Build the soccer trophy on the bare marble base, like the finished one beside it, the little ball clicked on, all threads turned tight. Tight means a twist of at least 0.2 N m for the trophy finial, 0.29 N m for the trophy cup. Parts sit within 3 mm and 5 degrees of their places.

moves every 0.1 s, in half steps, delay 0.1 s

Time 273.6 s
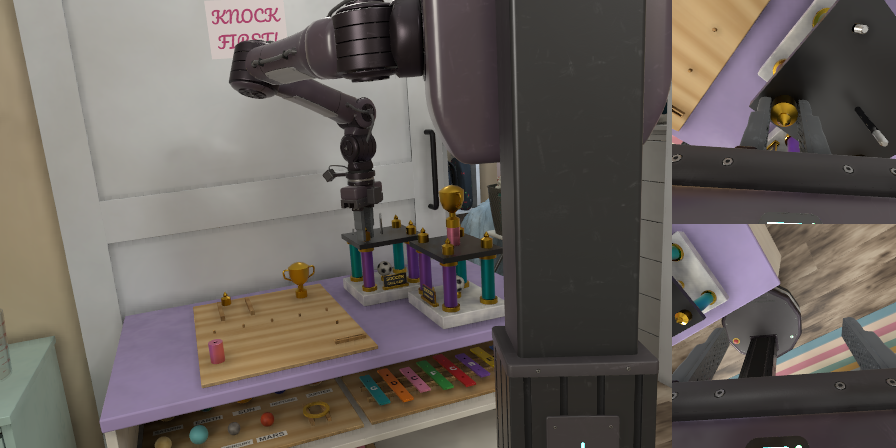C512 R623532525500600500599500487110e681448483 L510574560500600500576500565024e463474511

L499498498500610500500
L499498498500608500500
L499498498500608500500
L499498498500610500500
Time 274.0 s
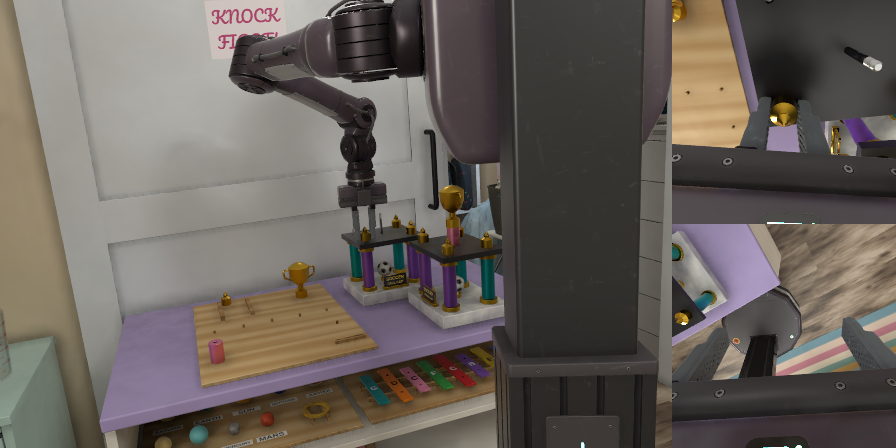C512 R623532526500600500599500487110e681448483 L510574560500600500599500488024e464472512

L499498498500608500500e513484509
L499498498500608500500
L499498498500608500500
L499498498500608500500e515482510
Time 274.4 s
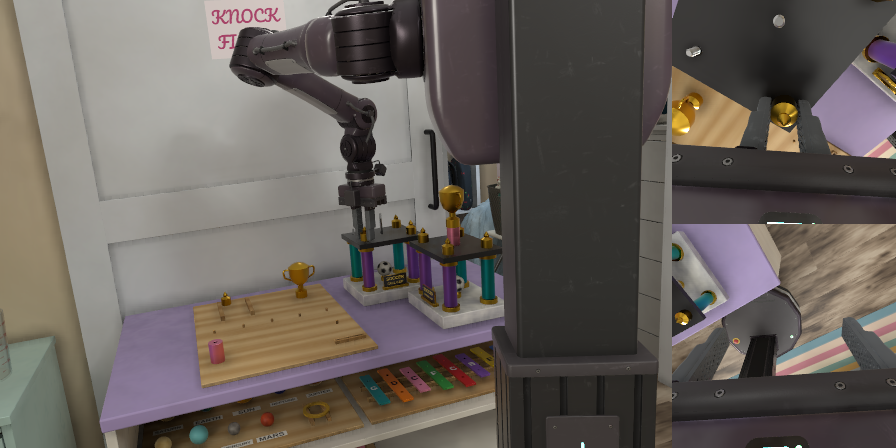C512 R623532526500600500599500487110e681448482 L510574560500600500558500418024e465468512

L499498498500608500510
L499498498500608500509e508502506
L499498498500602500500
L499498498500562500500
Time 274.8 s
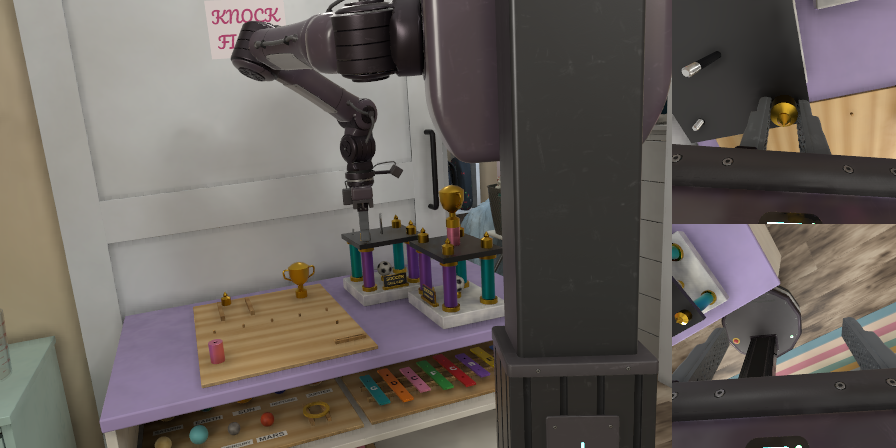C512 R623532526500600500599500487110e681447483 L510574560500600500480500402029e466466513

L501498498500522500500
L501498498
hold
hold
hold
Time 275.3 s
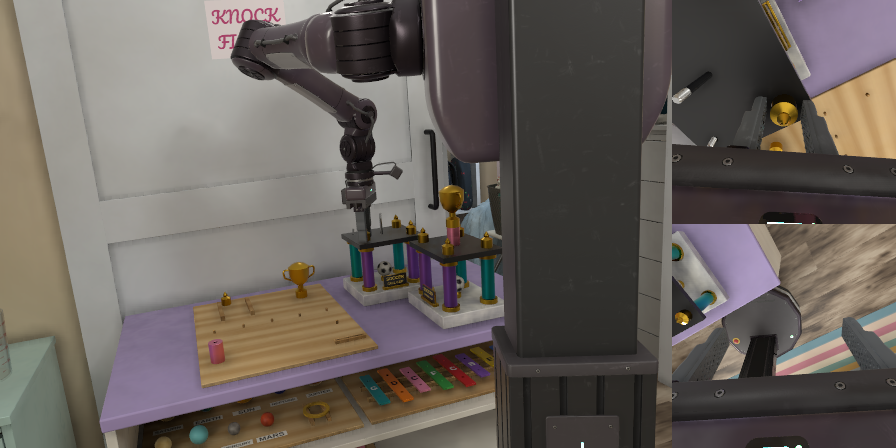C512 R623532526500600500599500487110e681447483 L510574560500600500471500404033e466466513

L501498498500452500500
L501498498500406500500
L499500496500394500500
L499500498500392500500
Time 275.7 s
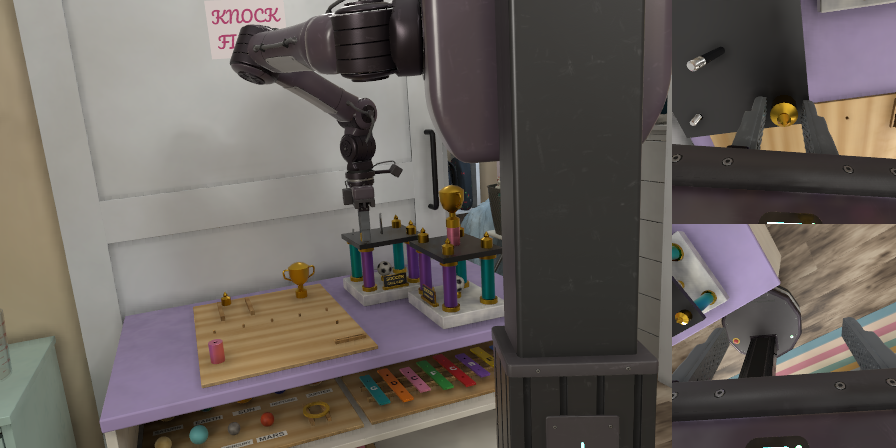C512 R623532526500600500599500487110e681447483 L510574560500600500526500403033e465469512

L499498498500392500500
L499498498500392500500
L501500498500392500500
L501500498500392500500
